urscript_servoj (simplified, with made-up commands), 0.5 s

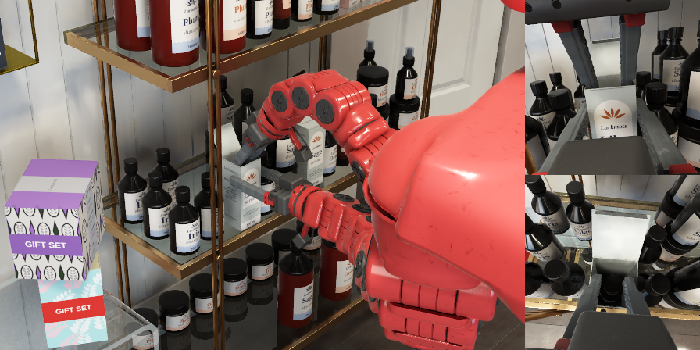R joints -33 21 26 13 28 -29 -4, 812 -152 662, 59 4 -81, 6 -100 0, 29. L joints -60 19 12 5 -89 -14 108, 796 -154 639, 100 7 -3, 7 -100 0, 55. Torso joints 353. Camera -330 813 1496, 65 -58 -50, -66 -75 1
right: servoj([-0.5787, 0.3653, 0.4534, 0.2341, 0.4915, -0.5080, -0.0651])
right: rq_move(163)
left: servoj([-1.0552, 0.3259, 0.2082, 0.0787, -1.5507, -0.2457, 1.8821])
left: rq_move(79)
set_torso([0.353])

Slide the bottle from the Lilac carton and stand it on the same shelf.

right: servoj([-0.5777, 0.3656, 0.4521, 0.2319, 0.4898, -0.5054, -0.0685])
right: rq_move(182)
left: rq_move(83)
